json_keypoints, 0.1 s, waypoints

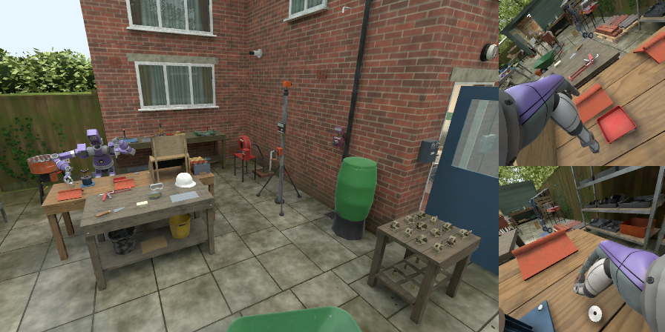R 533 -312 826, 54 49 -68, 67 -74 0, 11, tips 15 28 125, 16 64 125, 7 45 63, -10 43 55. L 499 253 1099, 0 0 -100, -100 0 0, 72, tips 15 12 123, 15 -106 124, 6 -44 74, -10 -40 66. Base. Camera 4045 544 2097, -85 40 -34, 42 91 1
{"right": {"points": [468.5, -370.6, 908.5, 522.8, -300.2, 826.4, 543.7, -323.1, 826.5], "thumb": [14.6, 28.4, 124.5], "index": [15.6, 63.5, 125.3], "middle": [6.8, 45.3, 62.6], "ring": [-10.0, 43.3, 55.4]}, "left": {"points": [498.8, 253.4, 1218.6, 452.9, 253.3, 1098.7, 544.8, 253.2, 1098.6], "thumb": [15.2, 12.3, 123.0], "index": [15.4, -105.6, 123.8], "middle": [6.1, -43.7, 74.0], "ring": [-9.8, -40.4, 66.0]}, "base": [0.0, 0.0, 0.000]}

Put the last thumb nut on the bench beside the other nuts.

{"right": {"points": [474.6, -367.8, 868.2, 539.9, -295.6, 797.4, 553.3, -310.5, 797.4], "thumb": [17.6, 40.4, 121.5], "index": [16.9, 52.5, 122.9], "middle": [6.8, 44.5, 62.7], "ring": [-9.9, 42.5, 55.9]}, "left": {"points": [498.1, 253.1, 1219.1, 452.6, 253.0, 1099.1, 543.6, 253.0, 1099.0], "thumb": [15.1, 12.0, 123.1], "index": [15.7, -105.7, 124.2], "middle": [6.1, -43.7, 73.9], "ring": [-9.8, -40.4, 65.9]}, "base": [0.3, -0.4, 0.000]}
